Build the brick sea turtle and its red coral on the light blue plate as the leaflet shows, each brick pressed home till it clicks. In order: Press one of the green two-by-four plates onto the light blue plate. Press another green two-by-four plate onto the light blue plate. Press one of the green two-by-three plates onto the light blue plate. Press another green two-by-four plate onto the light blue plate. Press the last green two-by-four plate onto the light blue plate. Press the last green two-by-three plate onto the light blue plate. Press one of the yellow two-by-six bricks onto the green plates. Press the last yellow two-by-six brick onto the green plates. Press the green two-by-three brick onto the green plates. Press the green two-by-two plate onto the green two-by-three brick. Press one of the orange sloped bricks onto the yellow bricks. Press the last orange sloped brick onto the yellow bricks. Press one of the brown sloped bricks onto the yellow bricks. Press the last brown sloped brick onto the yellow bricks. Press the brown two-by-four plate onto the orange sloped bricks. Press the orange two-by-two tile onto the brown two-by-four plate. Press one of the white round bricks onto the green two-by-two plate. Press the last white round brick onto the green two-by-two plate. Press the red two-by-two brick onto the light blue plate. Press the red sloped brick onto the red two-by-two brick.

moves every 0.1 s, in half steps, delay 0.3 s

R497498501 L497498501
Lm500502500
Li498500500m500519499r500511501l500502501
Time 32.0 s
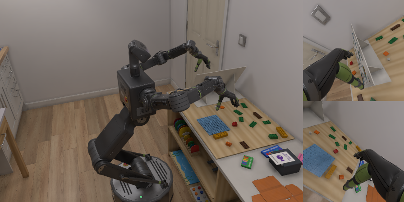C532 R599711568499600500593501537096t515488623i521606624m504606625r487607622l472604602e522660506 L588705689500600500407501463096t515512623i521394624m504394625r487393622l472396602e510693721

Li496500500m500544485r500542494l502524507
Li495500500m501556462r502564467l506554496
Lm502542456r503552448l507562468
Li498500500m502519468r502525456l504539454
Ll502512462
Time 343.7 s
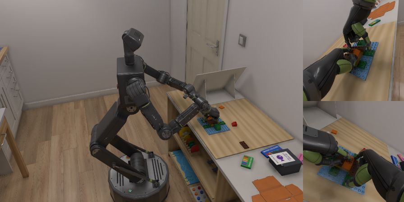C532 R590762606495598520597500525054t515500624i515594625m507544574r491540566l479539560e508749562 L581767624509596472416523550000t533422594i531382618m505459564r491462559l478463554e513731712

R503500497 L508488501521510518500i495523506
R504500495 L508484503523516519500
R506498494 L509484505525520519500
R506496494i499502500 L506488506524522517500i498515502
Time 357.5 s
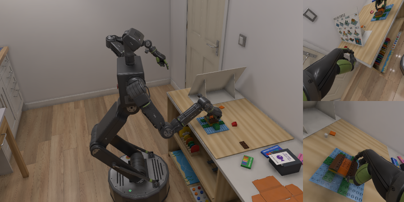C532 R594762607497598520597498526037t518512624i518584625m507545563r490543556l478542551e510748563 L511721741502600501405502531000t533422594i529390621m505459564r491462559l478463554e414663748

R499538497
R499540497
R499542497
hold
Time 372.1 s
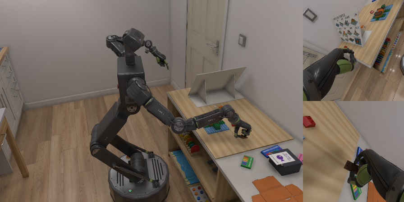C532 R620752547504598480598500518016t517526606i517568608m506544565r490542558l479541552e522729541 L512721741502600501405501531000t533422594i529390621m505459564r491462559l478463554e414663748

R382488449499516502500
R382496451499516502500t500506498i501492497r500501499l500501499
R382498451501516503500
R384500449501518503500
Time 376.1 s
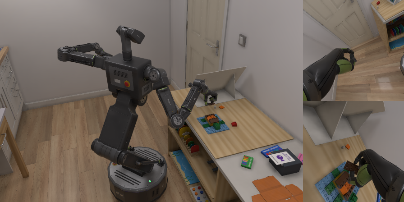C532 R593748637514598484576500565016t517525607i517567608m506544566r490542559l478540554e530742582 L399721760501600502417502445000t533422594i529390621m505459564r491462559l478463554e332663688

hold
Rt499503498i501496498r500499500
hold
hold
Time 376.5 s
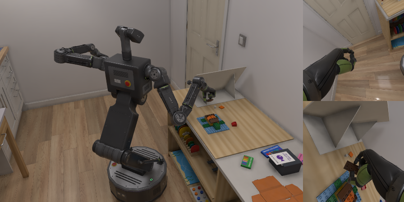C532 R593748645514598485573500569016t517525607i517567608m506544566r490542559l478540554e531742585 L394721759501600502419502441000t533422594i529390621m505459564r491462559l478463554e330663685

R502492475500508500500
R502486446500520500500
R504490410500538500500
R503500387499552502500
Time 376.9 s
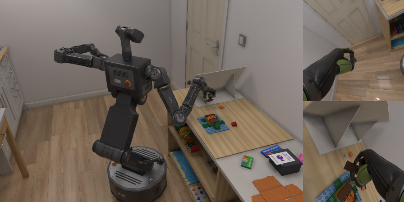C532 R593748644514598485573500568016t517526607i517568608m506544566r490541559l478540554e531742585 L394721759501600502419502441000t533422594i529390621m505459564r491462559l478463554e330663685

R504526391499554502500l501500500
R503548412499546502500t500503499i501495498r500501500
R502552450497528501500t500504499i501494498m500500499r500501499l501501499
R503542480498512499500t500505498i501493497m500500498r500501498
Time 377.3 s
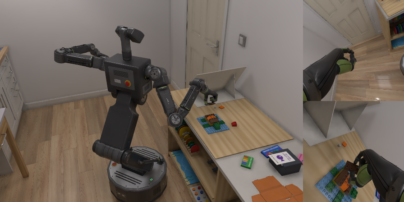C532 R593747624509598482590500544016t516526607i517568608m506544566r490541559l478540554e520744582 L394721759501600502419502441000t533422594i529390621m505459564r491462559l478463554e330663685

R503524497t500504498i501494497m500500497l500501498
R502508501t499503499i500496498m500500499l500500499
Rt500503499m500500501r500500501l500500501
hold
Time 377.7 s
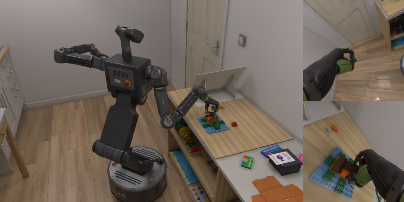C532 R593757614505598481596501527016t516525607i518567608m506545565r490542558l479541553e512746582 L394721759501600502419502441000t533422594i529390621m505459564r491462559l478463554e330663685

Rm500500502l500499501
hold
R501500503
R502500505
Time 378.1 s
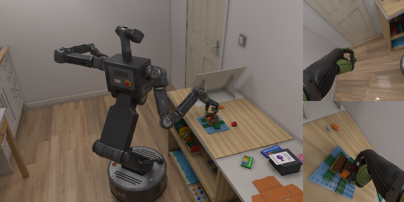C532 R594758614505598480596500527016t516525607i517567608m506545565r490542559l478541553e512746582 L394721759501600502419502441000t533422594i529390621m505459564r491462559l478463554e330663685

hold
hold
hold
hold
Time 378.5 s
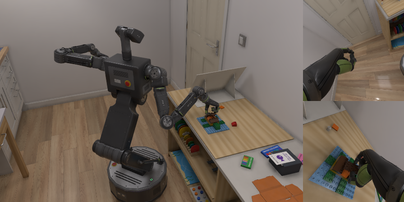C532 R594758615505598480596500527016t516525607i517567608m506544566r490542559l478540553e512746582 L394721759501600502419502441000t533422594i529390621m505459564r491462559l478463554e330663685

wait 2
R502504501513502505500
R503510499528502510500
R503510499533502514500
R503508499535504514500
R503508499536504512500
R503508499534502512500
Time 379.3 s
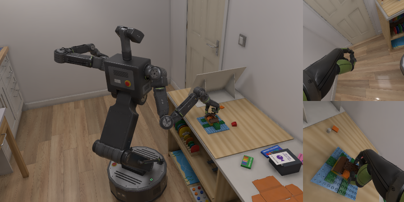C532 R594759615500600493596502526016t516525607i517567608m506544566r490542559l478540553e511748584 L394721759501600502419502441000t533422594i529390621m505459564r491462559l478463554e330663685

R503510499528502510500
R502510501521502507500
R502510501
R502506501504500501500
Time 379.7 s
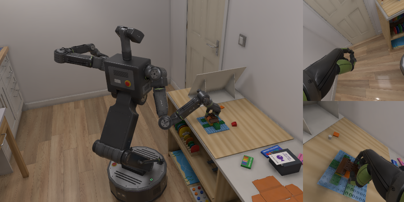C532 R593761616491598519597504525016t516525607i517567608m506544566r490542559l478540553e511749586 L394721759501600502419502441000t533422594i529390621m505459564r491462559l478463554e330663685

hold
Rr500499501l501500501
Rt500504498r500499500l501500500
Rt500505498i501495499m500500499r500500499l500501499
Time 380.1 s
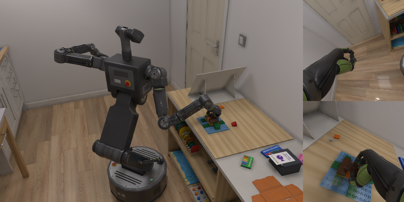C532 R594762616489596526597504525016t516525607i517567607m506544566r490542559l478540553e510750587 L394721759501600502419502441000t533422594i529390621m505459564r491462559l478463554e330663685

Ri501494498m500500498r500501498
Rt500506497m500500497l500501498
Rt500507497i501493498r499501498
hold
R501504503t501509497i502491497
R501510503t501515494i502486494m500500501l500500501
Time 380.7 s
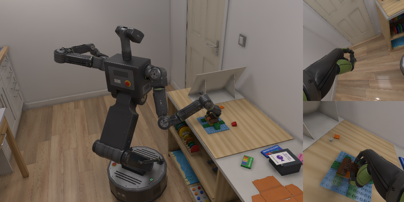C532 R594762616489596526597504525016t516525607i517567607m506545564r490542557l478541552e510750587 L394721759501600502419502441000t533422594i529390621m505459564r491462559l478463554e330663685

R499516502t502519491i503482491
R499520502t502520491m500501500l501500500
R500526500l500500499
R502530501m500500499
